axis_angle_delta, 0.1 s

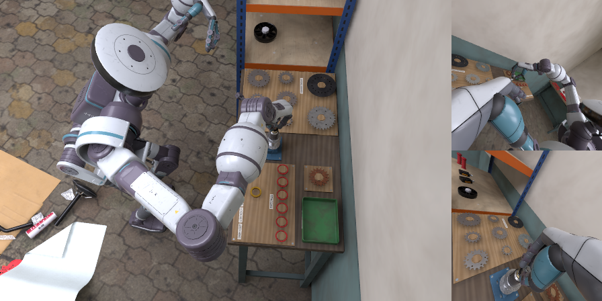R 640 35 981, 0 0 -100, 74 68 0, 8, tips 21 37 153, 34 65 155, 9 67 154. L 296 269 1151, -40 -86 -32, -92 35 20, 119, tips 21 14 152, 30 -130 154, 6 -130 154. Base. Camera 604 -827 2341, -9 47 -88, 99 14 -2

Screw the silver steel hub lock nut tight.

right rotation: 0.00 0.00 -1.00 3.0; gripper: 0.0; thumb: 0.3 2.8 -1.0; index: -0.3 -1.3 -0.6; middle: -0.2 -1.2 -0.7
left position: 0.0 0.0 0.0; thumb: 0.0 0.0 0.0; index: 0.0 0.0 0.0; middle: 0.0 0.0 0.0
base: 0.0 0.0 0.0
